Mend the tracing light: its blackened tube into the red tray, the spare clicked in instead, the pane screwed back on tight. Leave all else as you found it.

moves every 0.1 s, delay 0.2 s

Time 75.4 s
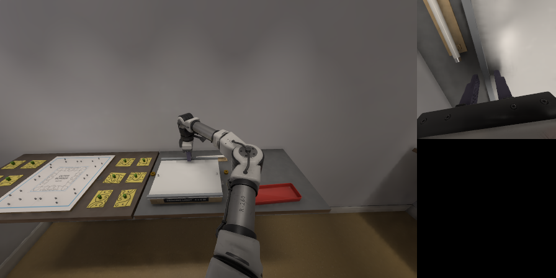C533 R473628400500600500502500400031e528569328

R500501500500500500469
hold
hold
hold
hold
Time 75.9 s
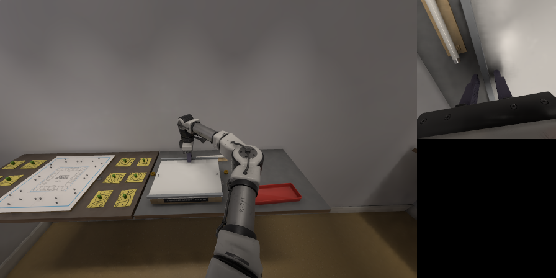C533 R473628400500600501502500400013e528569329

hold
R500500500
R500498500501500500500
R500494500503500501500
R500487500507500501500
R500481500509500501500
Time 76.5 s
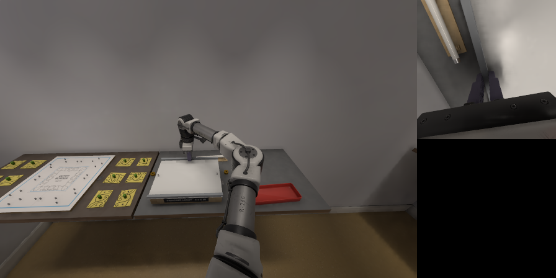C533 R473627400500600502502502400012e529568328

R500480499510500501500
R500478498510500501500
R500475496512500501500
R500471494514500501500
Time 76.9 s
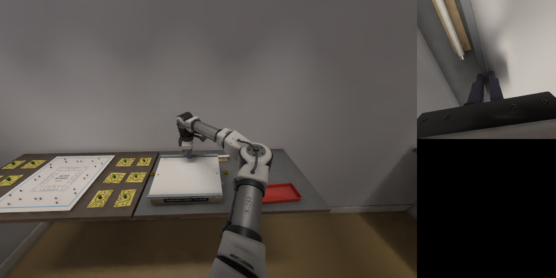C533 R473621399500599514502514401012e535563325

R500470492515500501500e522486485
R501470490515500500500
R501470488515500500500
R501470486515500500500
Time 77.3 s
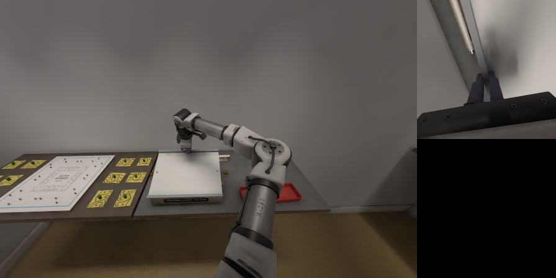C533 R473609397499594534502534406012e544557319

R501471485515500500500
R501472484515500500500
R501473484513500500500
R501472486511500500500e512497489
